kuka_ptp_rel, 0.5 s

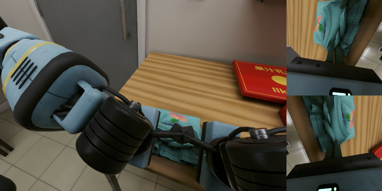R joints 147 27 -104 139 66 -78 24, 422 -57 34, 55 14 -82, 83 1 56, 4. L joints 141 28 -99 139 64 -84 23, 423 58 34, 56 -14 -82, -83 -1 -56, 5. Torso joints 302. Base. Head 17 41. Camera 227 25 350, 72 22 -66, 30 -95 0

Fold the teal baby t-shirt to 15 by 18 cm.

R: PTP_REL {A1 0.08, A2 0.31, A3 0.67, A4 -0.69, A5 2.33, A6 0.45, A7 -1.37}
R: GRIP(18.6)
L: PTP_REL {A1 0.08, A2 0.21, A3 0.67, A4 -0.45, A5 2.14, A6 0.32, A7 -0.86}
L: GRIP(19.4)
